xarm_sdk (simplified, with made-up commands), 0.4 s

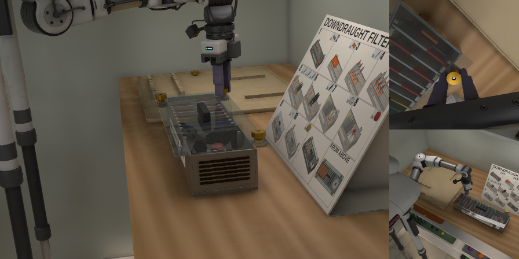R 641 -218 898, 1 0 -100, 60 80 0, 25. Base. Camera 393 -1544 1232, 12 94 -30, 99 -15 -6
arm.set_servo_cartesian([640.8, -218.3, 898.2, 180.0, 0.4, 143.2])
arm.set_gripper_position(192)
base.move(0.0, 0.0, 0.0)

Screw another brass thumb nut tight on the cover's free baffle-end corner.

arm.set_servo_cartesian([640.8, -218.3, 899.2, 180.0, 0.3, 115.4])
arm.set_gripper_position(308)
base.move(-0.1, 0.0, 0.0)
